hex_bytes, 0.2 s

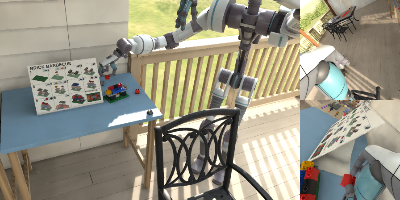R -247 914 1633, -4 100 -7, -97 -5 -23, 14, tips 24 33 134, 26 79 136, 9 56 78. L 179 324 1099, 0 100 0, 54 0 84, 119, tips 21 14 152, 30 -130 154, 6 -130 154. Base. Camera 1803, 4 56 83, 100 -7 0

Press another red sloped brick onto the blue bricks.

97869476D7BC74A634FFF800800800800800800800800800800800800800800800000800800800800800800800800800800800800
